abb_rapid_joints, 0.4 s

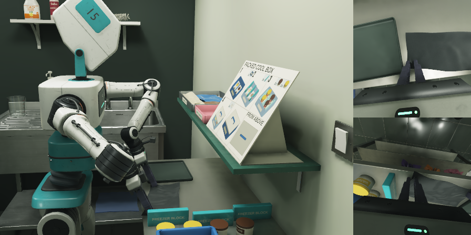R joints 69 55 -111 141 -153 79 97, 332 -191 20, 41 1 -91, -3 100 0, 14. L joints 93 11 -127 125 -132 73 -52, 358 55 20, 41 1 -91, 2 -100 0, 14. Torso joints 409. Base. Camera 295 -1350 673, 11 96 -24, 99 -11 1
T_ROB_R: MoveAbsJ [68.6,54.8,-111.3,141.1,-153.4,78.9,96.9], vmax, fine, tool0;
T_ROB_R: g_MoveTo 13.7;
T_ROB_L: MoveAbsJ [92.7,11.1,-126.5,124.8,-131.8,73.2,-51.5], vmax, fine, tool0;
T_ROB_L: g_MoveTo 14.1;
Set_torso [408.5];
Set_base [0.0,0.0,0.0];

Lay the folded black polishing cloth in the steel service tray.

T_ROB_R: MoveAbsJ [70.1,56.8,-110.3,142.9,-151.3,79.2,95.5], vmax, fine, tool0;
T_ROB_R: g_MoveTo 17.8;
T_ROB_L: MoveAbsJ [95.2,12.6,-125.1,126.6,-129.3,73.3,-52.8], vmax, fine, tool0;
T_ROB_L: g_MoveTo 18.1;
Set_base [0.2,0.2,0.0];
